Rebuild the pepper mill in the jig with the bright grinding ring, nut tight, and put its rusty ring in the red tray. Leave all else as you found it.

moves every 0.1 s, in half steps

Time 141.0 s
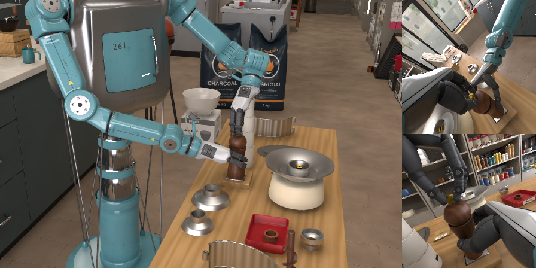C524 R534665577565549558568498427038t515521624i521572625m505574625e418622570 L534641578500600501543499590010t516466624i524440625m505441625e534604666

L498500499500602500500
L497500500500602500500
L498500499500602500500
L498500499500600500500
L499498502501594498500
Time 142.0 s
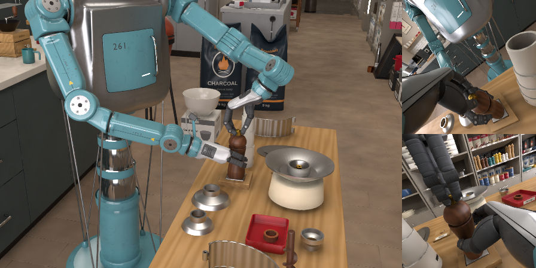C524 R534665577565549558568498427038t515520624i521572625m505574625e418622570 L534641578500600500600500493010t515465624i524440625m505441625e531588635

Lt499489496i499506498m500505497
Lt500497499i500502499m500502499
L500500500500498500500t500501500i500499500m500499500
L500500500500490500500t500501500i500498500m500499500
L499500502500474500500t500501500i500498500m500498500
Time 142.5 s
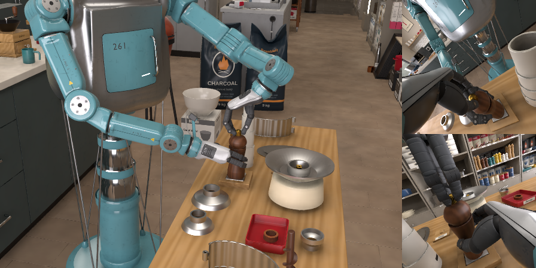C524 R534665577565549558568498427038t515521624i521572625m505574625e418622570 L534641577500600500600500499014t515468624i524438625m505440625e531588636

L499500502500442500500t500501500i500497500m500497500
L500500500500414500500t500503499i500497500m500495500e526542590
L502500501500402500500m500497500
L500500500499398502500t500502500m500498500
L500500500499398502500i500499500m500498500
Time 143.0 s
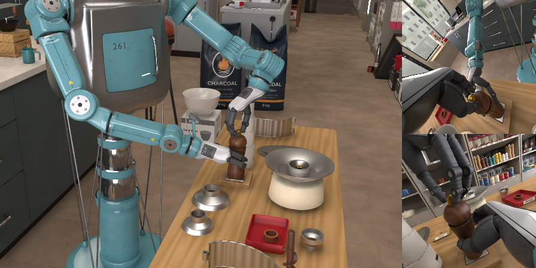C524 R534665577565549558568498427038t515521624i521572625m505574625e418622570 L534641577500600501569499572021t515471623i524435625m505436625e536598658

L500500500499398502500t500502501m501498501
L500500500497398500500i500499501
L497500500497398500500m501499500
L497500500499400502500i500499500e468540520
L500500500500398500500
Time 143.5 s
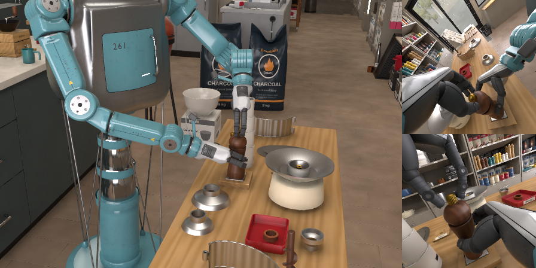C524 R534665577565549558568498427038t515521624i521572625m505574625e418622570 L534641578500600500483500598024t515473624i524434625m506434625e531608672

L501500498500398500500
L501500498500398500500
L500500500500398500500
L498500499501398498500
L498502499503398500500
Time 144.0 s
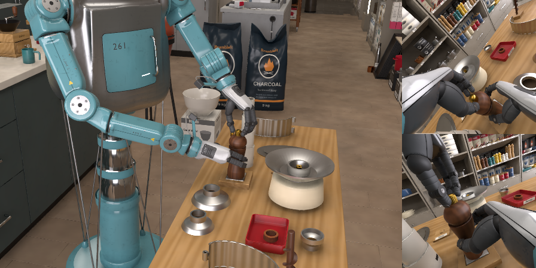C524 R534665577565549558568498427038t515521624i521572625m504574625e418622570 L534641577499600499410500543025t515473624i524433625m506433625e517617660

L498502499503398500500
L499502502503404500500
L498498499501414498500e414496416
L497500500503440500500e415498436
hold
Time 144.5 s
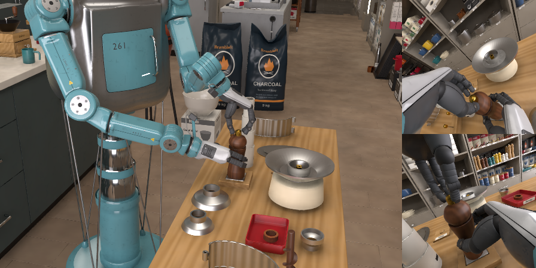C524 R534665577565549558568498427038t515521624i521572625m504574625e418622570 L534641577500600499404499473025t515473624i524433625m506433625e498618639

hold
L500502500501500498500
hold
Lt500499500
L498500499t500495500i500504500m500504500
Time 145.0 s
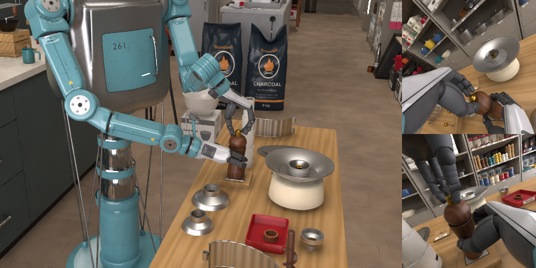C524 R534665577565549558568498427038t516521624i521572625m504574625e418621570 L534641577500600500404500473024t515473624i524433625m506434625e497618638

L498500499502502501500
Lt500495500m500504500
L500500500500502500500t500496500i500504500m500505500
L500500500500504500500t500496500i500504500
L500500500500506500500t500501500e510500506
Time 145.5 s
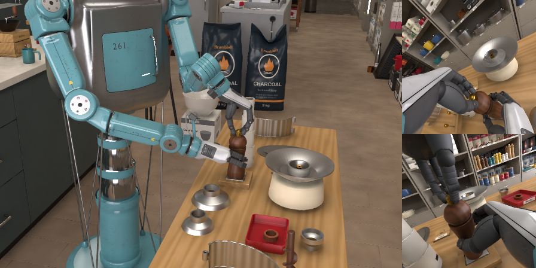C524 R534665577565549558568498427038t515521624i521572625m504574625e418621570 L534641577500600500403500475013t515468625i524439625m506439625e497618639

L500500500500512500500t500495499i499500500e521500513
L500500500500518500500t501488496i499503499m500505498
L500502500500544500500t502480493i499507497m499508496
L500502500500576500500i499508497e541518563
L500500500500594500500t501482494i499509497m499509496
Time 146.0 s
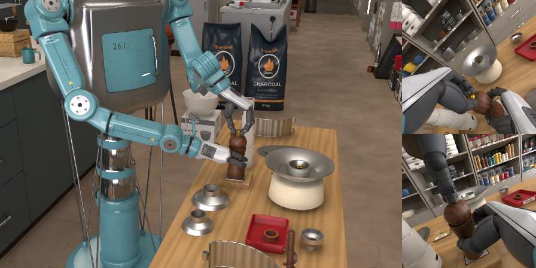C524 R534665577565549558568498427038t516521624i521572625m504574625e418622570 L534641577501600500402501518010t516465624i524440625m506440625e504620647

L502500501502600501500m500509496e567498581
L500500500502602501500
L500500500499602502500
L500500500499600502500
L500500500499600502500
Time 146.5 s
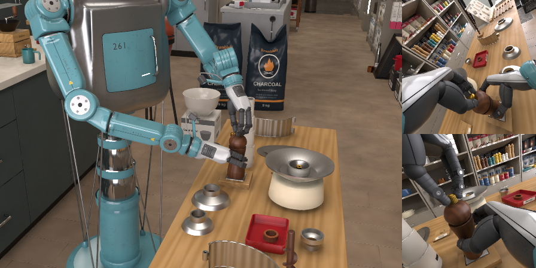C524 R534665577565549558568498427038t516521624i521572625m504574625e418622570 L534641577501600501456500590010t515465624i524440625m506441625e520617667

L501500498500600503500
L501500498500600503500
L500500500500600503500
L500500500499600502500
L498500499499600502500
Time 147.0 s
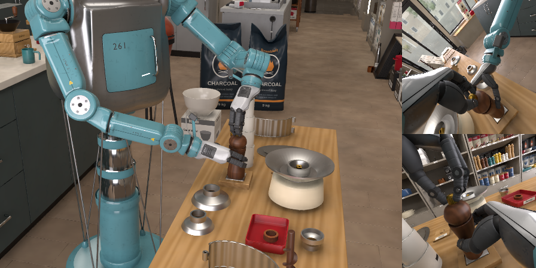C524 R534665577565549558568498427038t516521624i521572625m504574625e418622570 L534641578501600500546499589010t515466624i524441625m506441625e533605667

L498500499499600502500
L498500499500602500500
L498500499500602500500
L498500499502602501500
L497500500501600498500
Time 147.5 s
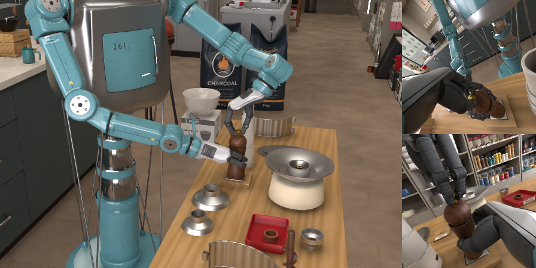C524 R534665577565549558568498427038t516521624i521572625m504574625e418622570 L534641577499600499599501515010t515466624i524441625m506441625e534593645

L497498500501570498500
L497498500501532498500
hold
Lt500485495i498506498m500507497
Lt500487496i499505499m500506498
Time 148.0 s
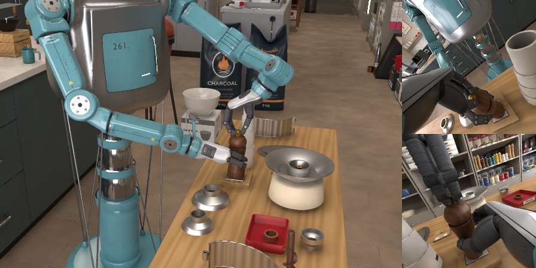C524 R534665577565549558568498427038t516521624i521572625m505574625e418622570 L534641577500600499600500492010t515466624i524440625m506441625e531588636

Lt500489497i499504499m500505498
Lt500495499i500502499m500502499
L500500500500498500500t501500500i500500499m500500499
L498500499500490500500t500501500i500499500m500499500
L500500500500480500500t500501500i500498500m500498500
L500500500500454500500t500501499i500497500m500497500
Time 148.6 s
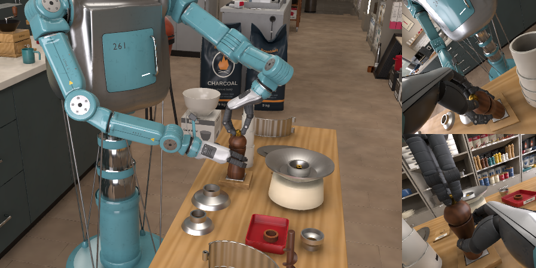C524 R534665577565549558568498427038t516521624i521572625m505574625e418622570 L534641577500600499600500500014t515469625i524439625m506439625e532589638

L500502500500422500500t500504499i500495500m500495500e525540582
L500502503500402500500t500505499m500495500
L500500503499398502500t500505500
L500498500499398502500t500502500
L500500500499398502500i500499500
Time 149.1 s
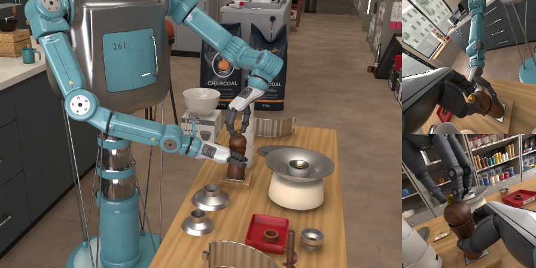C524 R534665577565549558568498427038t516521624i521572625m504574625e418622570 L534641577501600500566499575025t515474624i524434625m506434625e535600661

L500500500499398502500
L500500500499400502500
L498500499497400500500
L498500499498398499500e459544502
L498500499500398500500
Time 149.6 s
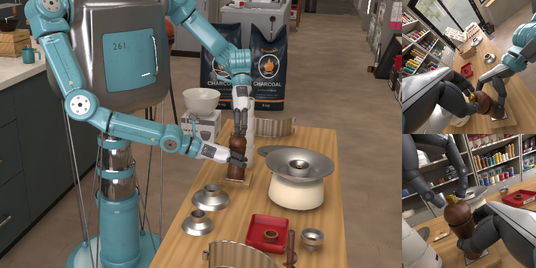C524 R534665577565549558568498427038t516521624i521572625m504574625e418622570 L534641577501600500479500598025t515474624i524433625m506433625e529609671

L500500500500398500500
L501500498500398500500
L500500500500398500500
L500502500503396500500
L498502499503398500500
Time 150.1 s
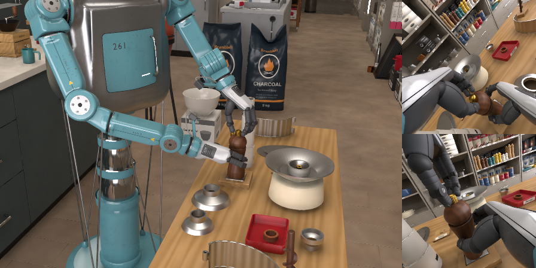C524 R534665577565549558568498427038t516521624i521572625m504574625e418622570 L535641577500600499408500540025t515474624i524433625m506433625e514618657

L497500500503404500500
L498500499503410500500e425494415
L498500499503430500500e413496426
L494504500504464501500
hold
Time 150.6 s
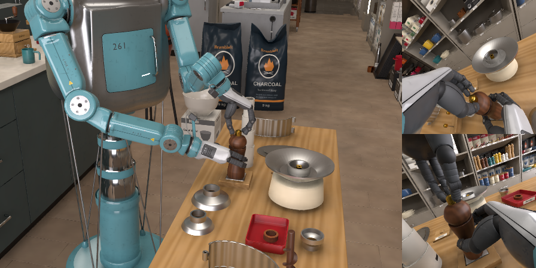C524 R534665577565549558568498427038t516521624i521572625m504574625e418622570 L534641577499600499404499473025t515474624i524433625m506433625e497618638

hold
hold
hold
L497500500
hold
hold
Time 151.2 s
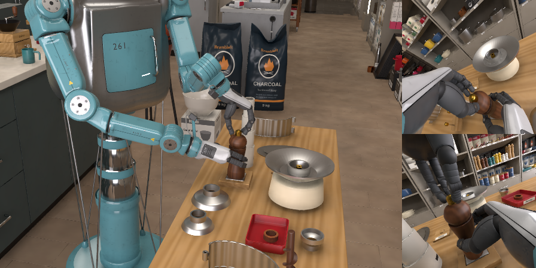C524 R534665577565549558568498427038t516521624i521572625m504574625e418622570 L534641577500600500404500473025t515474624i524433625m506433625e497617638

L498502499
hold
hold
L502500501498502499500t500499500m500502500
L503498503t500493500i500503500m500504500
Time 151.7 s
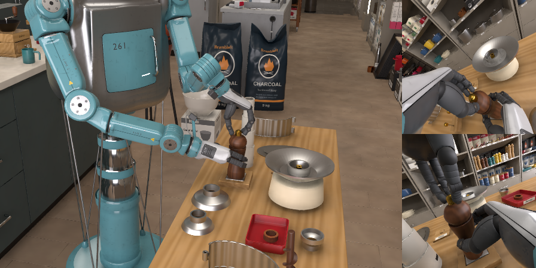C524 R534665577565549558568498427038t516521624i521572625m504574625e418622570 L534641577500600500404500473024t515473624i524433625m506434625e497618638

Lt500496500m500504500
L502500501500502500500t500497500i500503500m500504500
L502500501500506500500i500503500m500504500e512500508
L500500500500508500500t500502500i500503500m500504500e518500510
L500500500500512500500i500503500e522500514
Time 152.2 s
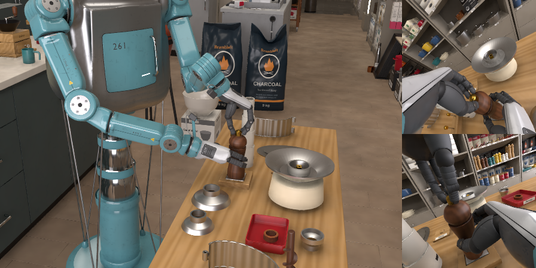C524 R534665577565549558568498427038t516521624i521572625m504574625e418622570 L534641578500600500402500478016t515470624i524438625m506440625e499618640

L500500500500522500500i500504500
L501500498500554500500t500496499i499500500
L500500500500586500500t501488497i499503499m500505498
L500500503500600500500t502481495i498506498m499508497e555510584
L499500502500602500500i499507497m499508496
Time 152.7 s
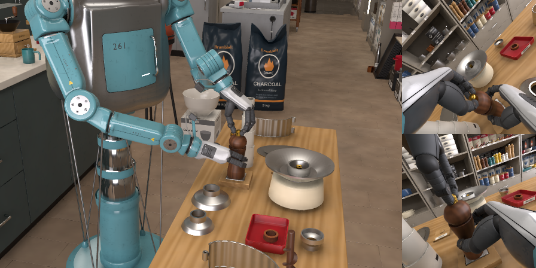C524 R534665577565549558568498427038t516521624i521572625m504574625e418622570 L534641578501600500409501543011t516467623i523440625m506442625e508620654

L500500500500602500500t501484495i499508497m499508496e551494573
L503500500499602502500t500484495m500509496
L500500500499602502500
L500500500500602503500
L500500500500602503500
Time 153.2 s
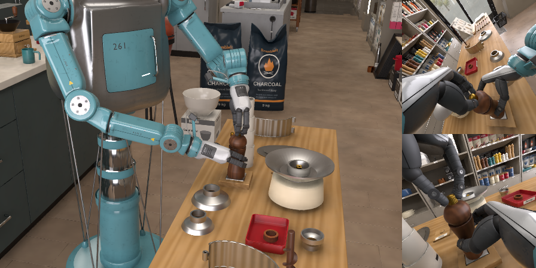C524 R534665577565549558568498427038t516521624i521572625m505574625e418622570 L534641578501600500482500598010t516466624i524441624m506442625e523615669

L500500500500602503500
L500500500500602503500
L503500500499602502500
L503500500499602502500e516462435
L500500500500596500500
